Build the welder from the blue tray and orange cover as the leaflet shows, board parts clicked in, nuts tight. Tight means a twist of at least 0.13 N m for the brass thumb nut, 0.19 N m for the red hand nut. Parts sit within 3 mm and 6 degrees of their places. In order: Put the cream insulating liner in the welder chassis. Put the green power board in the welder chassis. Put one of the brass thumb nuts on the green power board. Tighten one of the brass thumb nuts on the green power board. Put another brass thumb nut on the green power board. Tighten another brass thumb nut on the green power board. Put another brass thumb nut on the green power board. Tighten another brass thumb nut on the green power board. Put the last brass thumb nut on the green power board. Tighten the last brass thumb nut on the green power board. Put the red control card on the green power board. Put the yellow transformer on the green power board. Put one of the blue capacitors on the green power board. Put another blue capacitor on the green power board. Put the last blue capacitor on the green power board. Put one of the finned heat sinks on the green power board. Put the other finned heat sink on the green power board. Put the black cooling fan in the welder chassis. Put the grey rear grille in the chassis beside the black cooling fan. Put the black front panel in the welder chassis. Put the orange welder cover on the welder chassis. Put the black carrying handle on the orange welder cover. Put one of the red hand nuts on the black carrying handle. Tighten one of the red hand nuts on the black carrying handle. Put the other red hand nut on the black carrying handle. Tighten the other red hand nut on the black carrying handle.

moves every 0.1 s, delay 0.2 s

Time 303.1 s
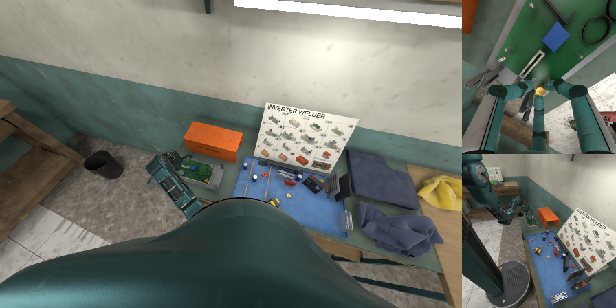C558 R428683338488599509489508401023t500480653i517510652m483510653e478642269

R500501500t500503499i497498499m504498499
R500501500500504500500t500507497i492495496m508495496
R499501500500519500500t500510495i487493493m512493493
R499500500500530500500t500509496i487492493m513492493
R499500500500521500500t500504499i491495496m509495496
R499499500500504500500t500498501i498499499m502499499
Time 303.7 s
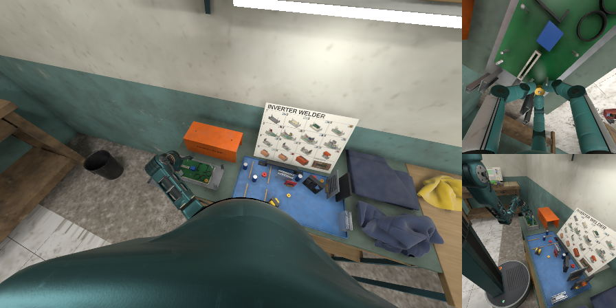C558 R428683338489599510482507402015t500485651i514508651m486508652e476641270

R499499501500483500500t500495502i503502501m497502501
R500500501500470500500t500499501i499500500m501500500
R500500501500478500500t500504498i493496497m506496497
R500500501500496500500t500509496i488493494m512493494
R500500500500518501500t500509496i487492493m513493493
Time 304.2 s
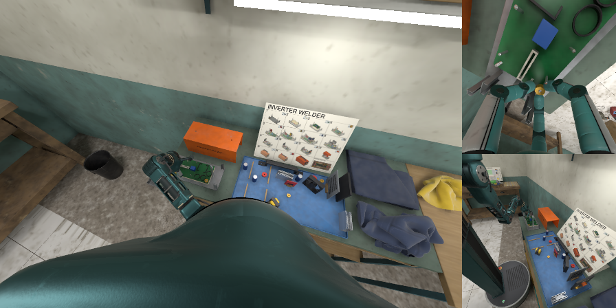C558 R428683337489599510482507402018t500483652i516509652m485509652e477642269

R499500500500531501500t500504498i492495496m508496496
R499500500501522500500t500501500i498499499m502499499
R499499500501504499500t500499500i501500500m499501500
R500500501500482500500t500498500i501501500m498501500
R500500501499469500500t500499501i499499500m501500500
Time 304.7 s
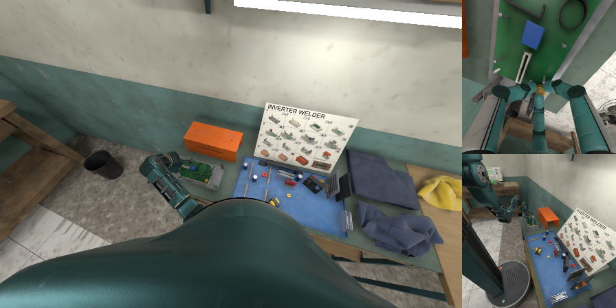C558 R428683337491599512460507408013t500486651i514508652m487508651e474640270

R501500501500479500500t500503499i494497498m505497498
R501500501500497501500t500507498i490494496m510494496
R500500500500517500500t500509496i487492493m513493493
R499500500500530500500t500506497i490494495m509495495
R499500500501522500500t500501499i497498498m503498498
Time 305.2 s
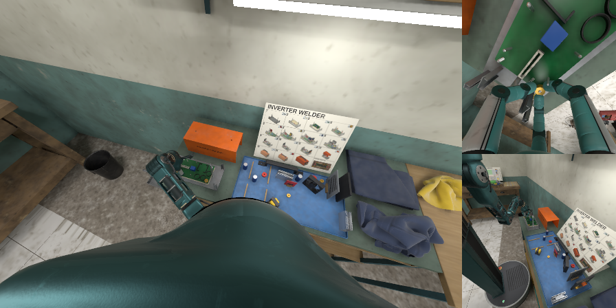C558 R428683338488599509486507401014t500486651i514508652m486508652e477642269

R499500500500504500500t500499500i501501500m499501500
R500500501500483500500t500498500i502501500m498501500
R501500501500470500500t500499501i499499500m500500501
R501500501500478500500t500503499i493496497m506497498
R500500500500496500500t500508497i488493495m511493495
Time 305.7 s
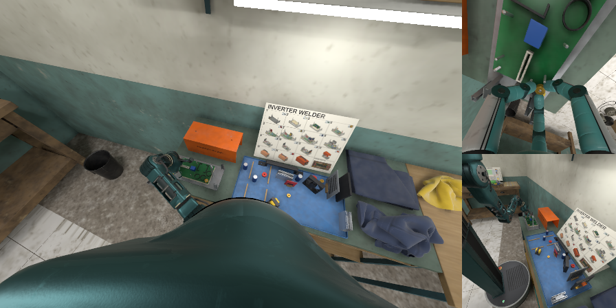C558 R428683338490599511470507405017t500485651i516509652m486508651e475641270

R500501500500518500500t500509496i487492493m513493493
R499500500500531500500t500504498i492495496m508496496
R499500500501522500500t500501500i498499499m502499499
R499500500500504500500t500498500i501501500m499501500
R500500501500483500500t500498500i502501500m498501500
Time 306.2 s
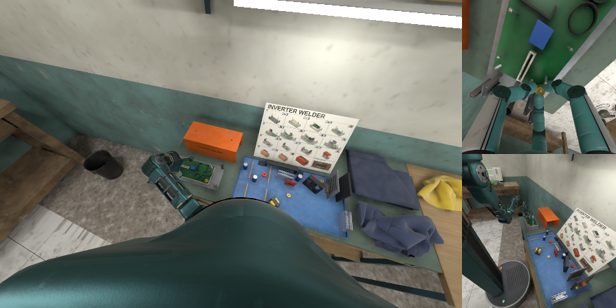C558 R428683338491599511464507407013t500487651i514508652m487508652e474640270

R500500501500469500500i499499500m501500500
R501500501500478500500t500504499i494497498m505497498
R501500500500497501500t500507497i489494495m510494495
R500500500500518500500t500510496i487492493m513492493
R499500500500530500500t500505498i492495496m508495496
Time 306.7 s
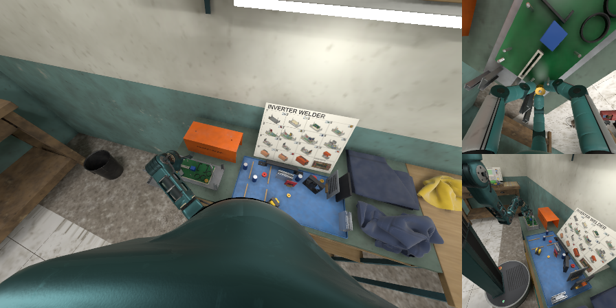C558 R428683338489599509486508401017t500485651i516509652m486508652e477642269

R499500500501521500500t500501500i498499499m503499499
R499500500500504500500t500499500i501501500m499501500
R500500501500483500500t500498500i502501500m498501500
R500500501500470500500t500499501i499500500m501500500
R500500500500479500500t500503499i494497498m506497498
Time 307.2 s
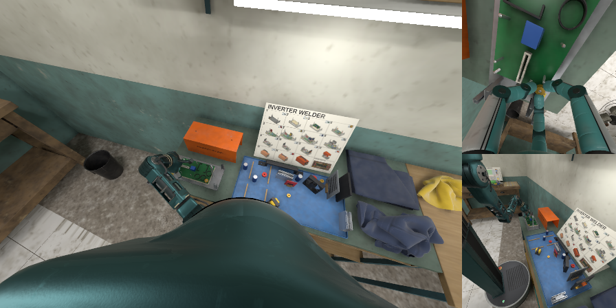C558 R428683338491599512460508408015t500486651i515509652m486508652e474640271

R500500500500497500500t500507497i490494495m510494495
R500500500500517500500t500509496i487493493m513493493
R500500500500530500500t500506497i491495495m509495495
R499500500500522500500t500501499i497499499m503498499
R500500500500504500500t500498500i501501500m499501500
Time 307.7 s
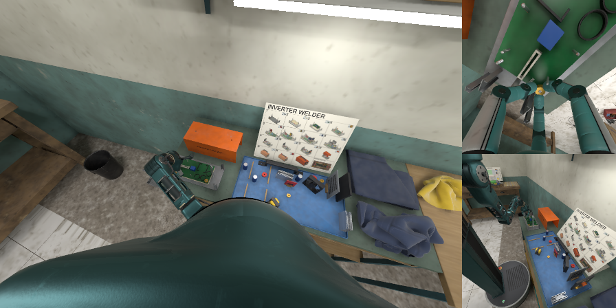C558 R428683338489599510477507403013t500487651i514508651m487508651e476641270

R500500501500483500500t500498500i502501500m498501500
R501500501500469500500t500499501i499500500m501500500
R501500501500478501500t500504499i494496498m507496497
R500500500500497501500t500508497i488493495m512493495
R500500500500518500500t500509496i487493494m513492493
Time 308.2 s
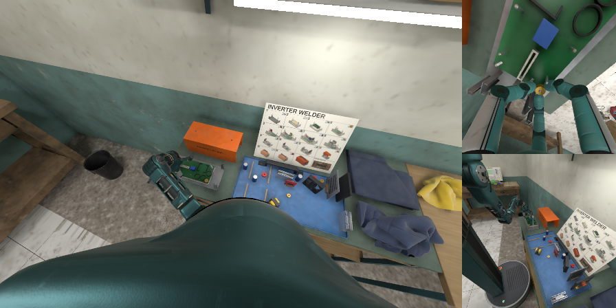C558 R428683338489599509482507402017t500485651i516509652m486508652e477642270

R499500500500530500500t500504498i493496496m508495496
R499500500501521500500t500501500i498499499m502499499
R500499500501504500500t500499500i501501500m499501500
R500500501500483500500t500498500i502501500m498501500
R500500501499469500500
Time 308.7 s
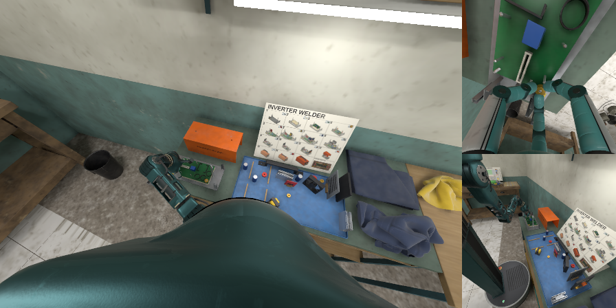C558 R428683338491599512459508409014t500487651i515509651m487507652e474640271

R501500500500478500500
R501500500501492500500
R500500500
hold
Rt500499501i500500501m501499501
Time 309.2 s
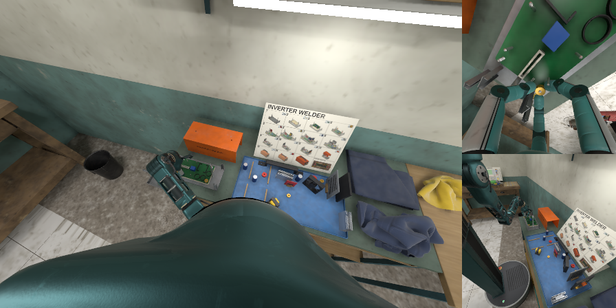C558 R428683338488599509489508401018t500485651i517510651m485509652e478642269

R501500500500499500500i498499501
R501500500500501500500
R501501500499516500500t500501500i499499500m503499499
R500501500500529500500t500503499i497498498m505497497
R499500500500521500500t500501499i499499499m503498498
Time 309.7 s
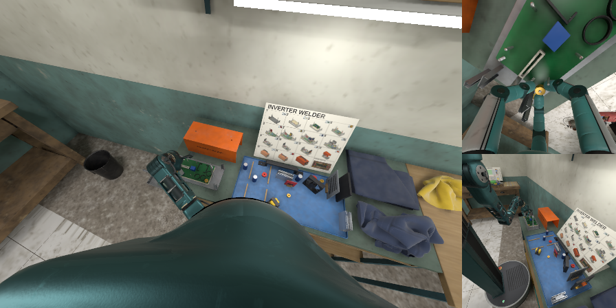C558 R428683338488599509489508401018t500484652i516509652m485509653e478642269

R499500501500504500500t500498500i501500500m500500499
R500500501500483500500t500496501i502501501m498501500
R501500501500469500500t500499501i501500501m501500500
R501500501500478500500t500504499i495497498m506497498
R500500500500496500500t500509496i490494495m512493494
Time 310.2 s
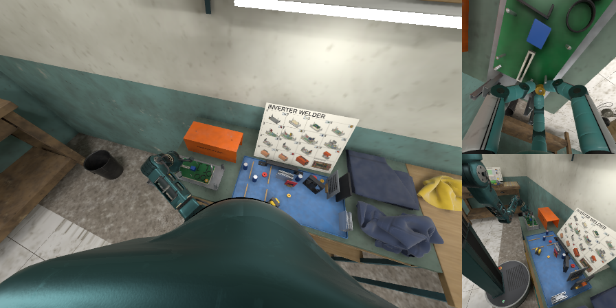C558 R428683338489599511473507404018t500483652i516509652m485508652e476641270

R500501500500518500500t500510495i487492493m514492492
R500500500500531500500
R500499500501522500500t500504498i492495496m509495495
R500500500501504500500t500498500i498499499m502499498
R500499501500482500500t500494502i502501501m497502501
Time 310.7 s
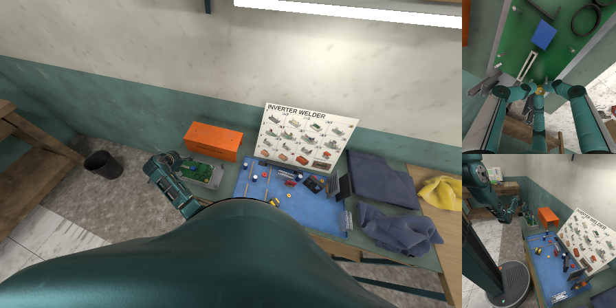C558 R428683338490599511468507406013t500487650i514508651m487508652e475641270

R501499501499469500500t500498501i500500501m501500500
R501500501500479500500t500503499i495497498m505497498
R500500500501496500500t500508497i490494495m510494495
R500501500500517500500t500509496i487493493m513492493
R500501500500531500500
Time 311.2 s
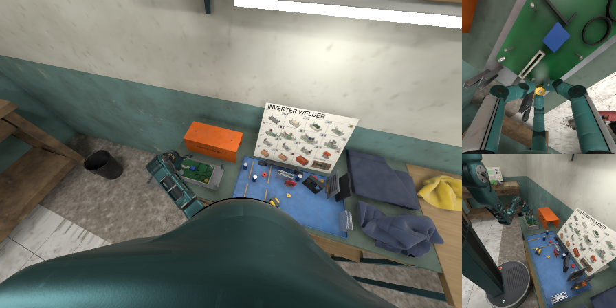C558 R428683338488599508490507401018t500483652i516509652m485509652e478642269

R500500500500522500500t500504498i492495495m509495495
R500500500500504500500t500498501i498499499m502499499
R500500501500483500500t500494502i502501501m497502501
R501500501500469500500t500498501i500500501m501500500
R501500501500478500500t500503499i495497498m505497498
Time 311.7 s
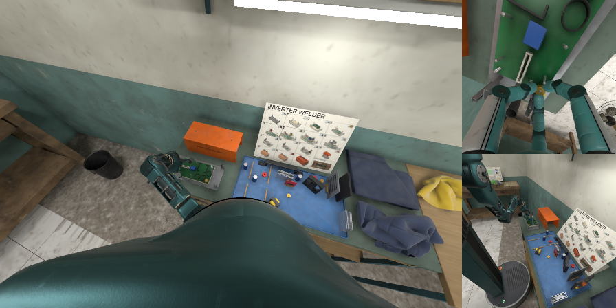C558 R428683338491599512463508408013t500487651i514508651m487508652e475640270

R500500500500496501500t500508497i490494495m511493495
R500500500500517500500t500509496i487492493m514492493
R500500500500531500500t500506497i491495495m510494495
R499500500501522500500t500501499i498499499m503498498
R500500500500504500500t500498500i501501500m499501500
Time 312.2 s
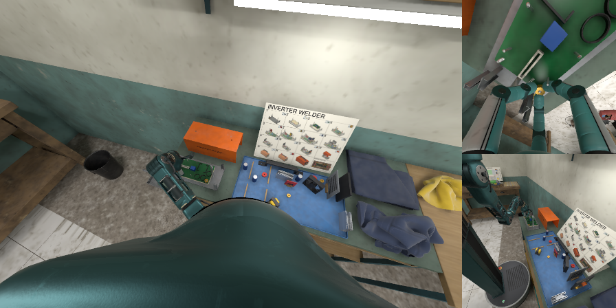C558 R428683338489599509481507402013t500487651i514508651m487508652e477642269

R500500501500483500500t500497500i502501500m498501500
R500500501500470500500t500498501i499500500m501499500
R501500501500478500500t500502500i494497498m506497498
R501500500500496500500t500506498i490494496m510494495
R500500500500517500500t500509497i487493494m513492493
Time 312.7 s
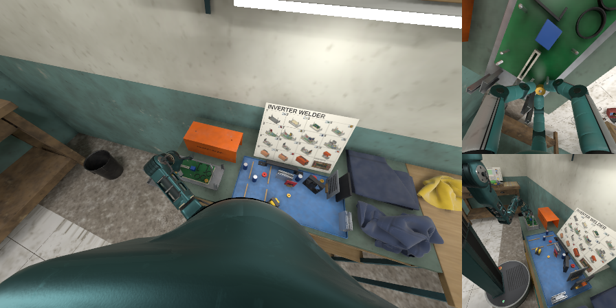C558 R428683338489599510479508402017t500485651i516509652m485509652e477642269

R500500500500531500500t500508497i488493494
R500500500500522500500t500504498i491495496m509495495
R500500500500504500500t500498500i498499499m502499499
R500500501500483500500t500494501i502501500m497502500
R500500501500470500500t500497502i499500501m500500501
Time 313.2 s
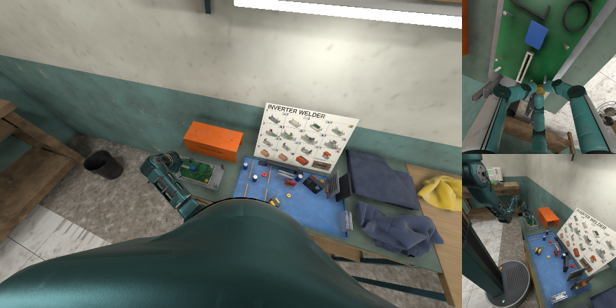C558 R428683338491599512463507407013t500487651i514508652m487508652e474640270

R501500501500478500500t500501500i496498499m504498499
R501500501500496501500t500508497i491495496m510494496
R500501500500517500500t500511495i486492492m514492492
R499500500501531500500t500495501i502501500m497502500
R499500500501522500500t500492502i504502501
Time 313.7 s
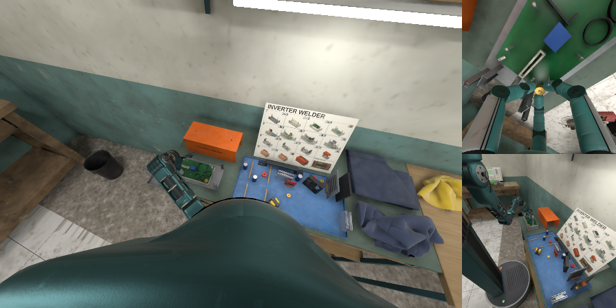C558 R428683338488599508492507401016t500484652i515509652m486508653e478642269

R500500501500504500500t500492502m495503500
R500500501499483500500t500497501i503502501
R500500501500470500500t500503500i502501501m501500501
R501500501501478500500t500504499i497498499m503498499
R501501500500496500500t500506497i492496497m508495497
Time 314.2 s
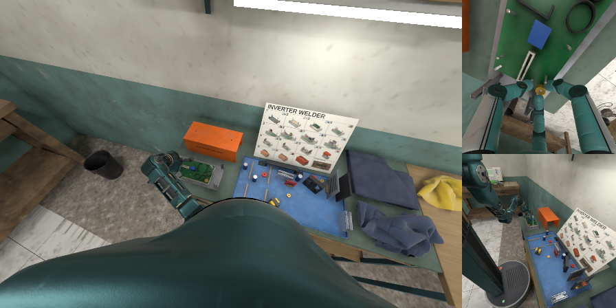C558 R428683338489599510473507404024t500479653i517510652m483510652e476641270

R500501500500518500500t500510496i487492494m513493494
R499500500500531500500t500509496i487492494m513493494
R499499501500522500500t500504499i492495496m509495496
R500500501500504500500t500498501i498499499m502499499
R500500501500483500500t500494502i502501501m497502501
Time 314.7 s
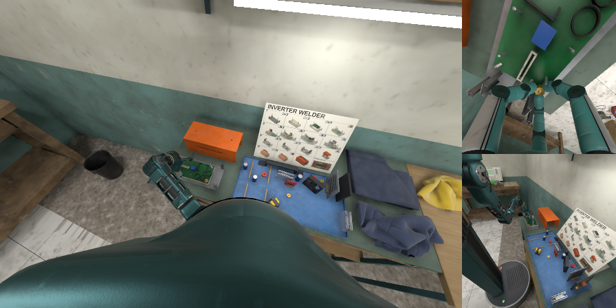C558 R428683338490599510474507404014t500487650i514508651m486508651e475641270

R500500501500470501500t500494502i503502501
R501500501501478501500m497502501
R500500501501492500500
hold
R500500501500500500500m501500500
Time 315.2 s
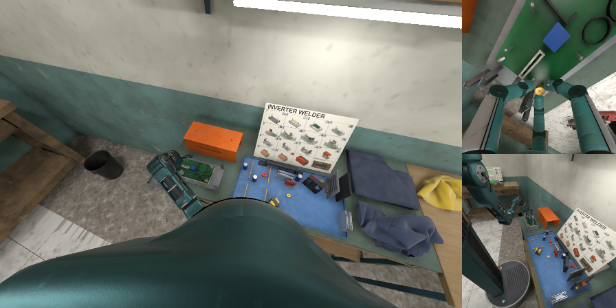C558 R428683338488599508490507401020t500481653i516509652m484509652e478642269

hold
Rt500503500i498499501m503498500
R500501500500503500500t500504499i497498499m503498499
R500501500500509500500t500507497i492495496m508496496
R499501500500522500500t500510495i487493493m512493493
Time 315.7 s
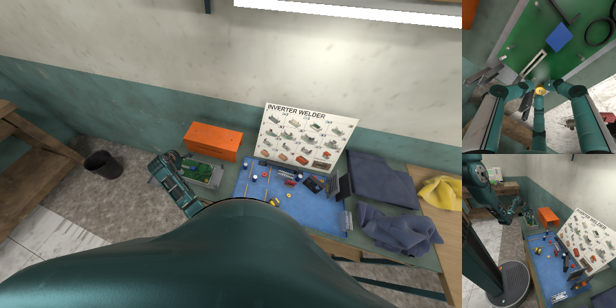C558 R428683338487599509492508401020t500482653i516509653m485509653e478642269

R498500500500532500500t500509496i487492493m513493493
R498499501500522500500t500504498i491495496m509495496
R499499501500504500500t500498500i498499499m502499499
R499499501500483500500t500494502i502501501m497502501
R499500502500469500500t500498501i499500500m500500501
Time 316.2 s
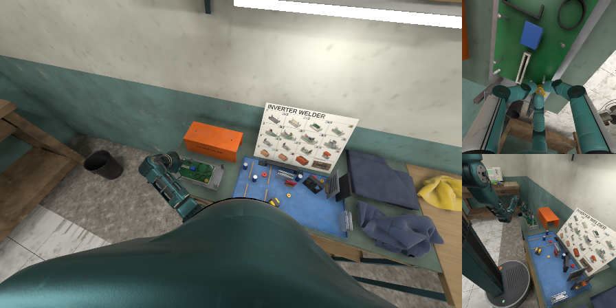C558 R428683338491599512459508409013t500487651i514508651m487508651e473640271

R500500501500478500500t500504499i493496497m506497497
R501500501500497501500t500510496i487493494m512493494
R499500500500517501500t500510496i486492493m513492493
R499500500500530500500t500505497i490494495m509495495
R499500500501522500500t500501500i497498499m503498499
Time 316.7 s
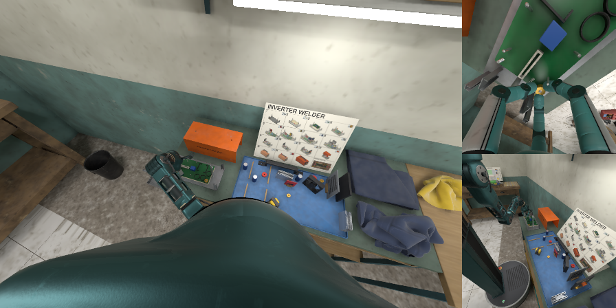C558 R428683338488599509482507402013t500487651i514508652m487508652e477642269

R499500501501504500500t500498500i501500500m499501500
R500500501500483500500t500498500i502501500m498501500
R500500502499470500500t500499500i498499499m501500500
R500500501500479500500t500504499i492495497m507496497
R500500500501496500500t500508497i487492494m512493494
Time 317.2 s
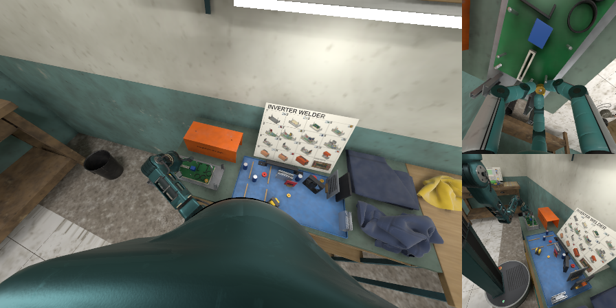C558 R427683338489599510475507403017t500485651i517510652m486508652e475641270

R500501500500517500500t500509496i486492493m513492493
R499501500500531500500t500505498i490494495m509495495
R499500500500522500500t500501500i497498499m503498499
R499500500500504500500t500499500i501501500m499501500
R500500501500483500500t500498500i502501500m498501500
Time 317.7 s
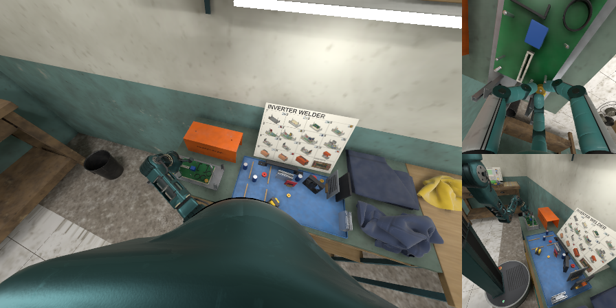C558 R428683338491599512460508409013t500487651i515509652m488507651e474640271

R500501501500470500500t500497501i498499500m499501501
R501500501500478500500t500501500i495497498m503498499
R501500501500496501500t500506498i490494496m509495496
R499501500500517501500t500510495i486492492m514492492
R499501500500531500500t500508496i487492493
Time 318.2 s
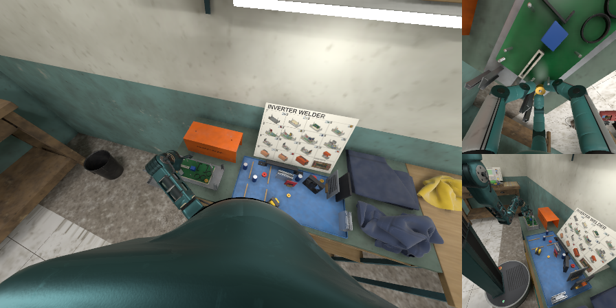C558 R427683338489599509487508401017t500485652i516509652m486508652e477642269

R499500500500522500500t500504498i491495495m509495495
R499500501500504500500t500498501i497498499m502499499
R500500501500483500500t500494502i502501501m497502501
R500500501500470500500t500498501i499499500m501500500
R500500501500479500500t500504499i493496497m506496498
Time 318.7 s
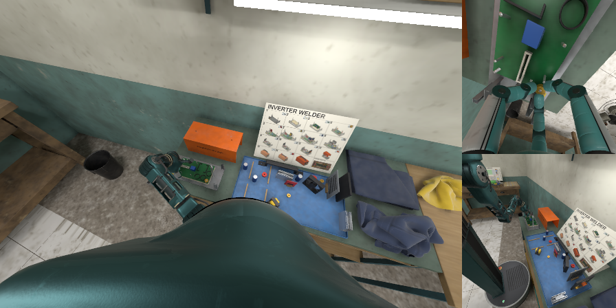C558 R428683338491599512464507407015t500486651i515509652m487507652e474640271

R500500501500497500500t500510496i488493494m512493494
R500501501500517500500t500510496i486492493m513492493
R499501500501530500500t500505497i490494495m509495495
R499500500501522500500t500501500i497498499m503498499
R500500501500504500500t500498500i501500500m499501500
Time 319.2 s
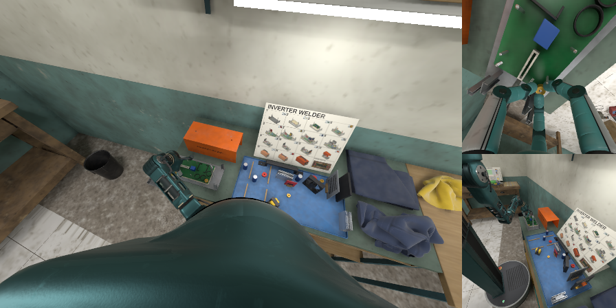C558 R428683338490599511470507405013t500487651i515509652m488507652e476641270

R500500501500483500500t500498500i502501500m498501500
R500501502500470500500t500501500i499499500m501500500
R501500501500479500500t500499501m501500500
R501500501500497501500t500503499i493496497m506497497
R500501500500517501500t500498501i497498500m500500501
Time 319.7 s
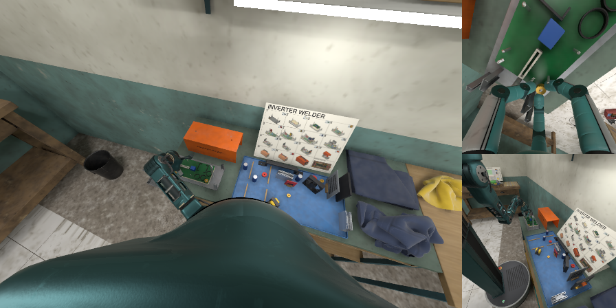C558 R427683338489599509485508401016t500486651i516510652m486508652e476641270

R499501500500530500500t500495501i501500500m497502501
R499500500500522500500m496502500
R499501500500504500500
R499501502500483500500m497502500
R500500502500470500500t500503500m500500501
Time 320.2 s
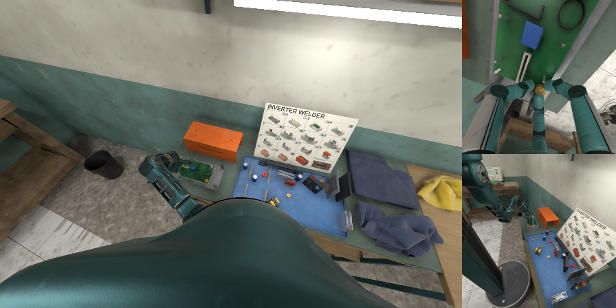C558 R428683338491599512459507409019t500482653i516509652m485509653e473640271

R501500501500479500500t500504499i496498499m503498499
R500501501500496500500t500507497i491495496m509495496
R499501500500517500500t500510495i486492493m513492493
R499500500501531500500t500509496i486492493m512493494
R498499500501522500500t500504498i491495495m508495496
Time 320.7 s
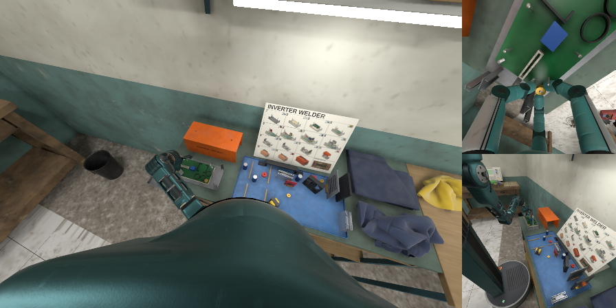C558 R428683338489599509482507402015t500486651i515508652m486508651e477642270

R499499501500504500500t500497501i497498499m502499500
R499500501500483501500t500494502i502501501m497502501
R499500502500470501500t500494502i502501501m496502501
R500500501500478500500i502501500m496502501
R500500501501492500500i501501500
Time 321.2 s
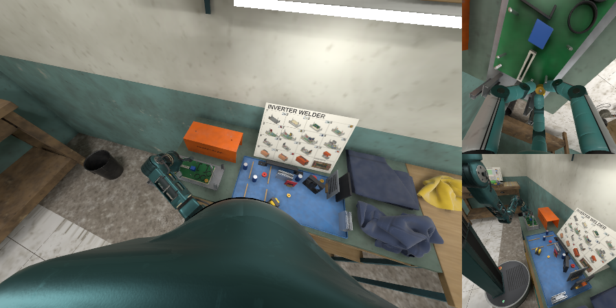C558 R427683338489599510476507403018t500483652i516509652m486508652e475641270

Rm499500500
hold
hold
R501500501498499498500
R500499501496498496500
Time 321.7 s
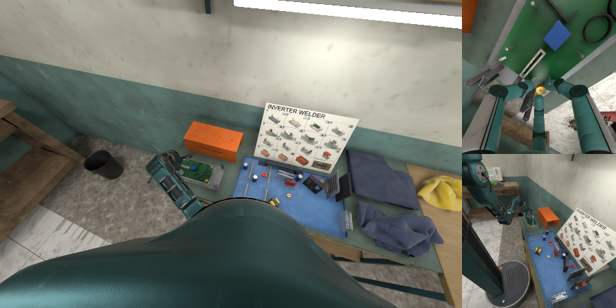C558 R427683338488599509489508401023t500481653i517510652m483510652e478642269

R500499501497498497500
hold
hold
R500500501500501500500t500503500i498499500m502499500
R500501501500504500500t500503499i498499499m502499499
